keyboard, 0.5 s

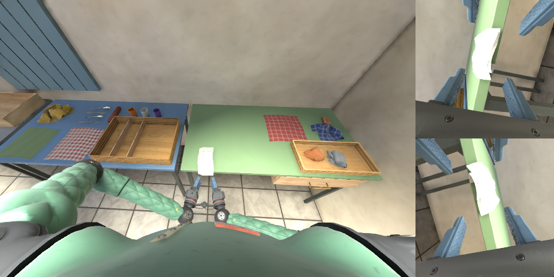R 33 863 318, -22 13 97, 1 -99 14, 61. L -57 862 323, 30 14 94, 0 99 -14, 61. Base. Head 0 52. Camera 1668, 0 79 61, 100 0 0

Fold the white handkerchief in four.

R> a4 f6 w20 i3 z3 L> d3 f8 w18 i3 e1 z3
